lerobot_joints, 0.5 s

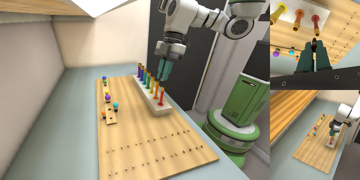R joints 40 107 -93 127 89 -69 59, 805 146 1101, 22 13 -97, -50 87 0, 11. Torso joints 462. Camera 1030 531 1293, -24 -83 -51, -96 28 1
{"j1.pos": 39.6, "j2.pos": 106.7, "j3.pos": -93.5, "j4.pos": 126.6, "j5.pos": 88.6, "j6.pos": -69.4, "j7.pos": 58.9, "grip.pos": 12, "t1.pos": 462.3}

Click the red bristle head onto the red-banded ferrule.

{"j1.pos": 38.8, "j2.pos": 106.2, "j3.pos": -94.3, "j4.pos": 127.5, "j5.pos": 87.2, "j6.pos": -69.5, "j7.pos": 60.7, "grip.pos": 0, "t1.pos": 462.3}
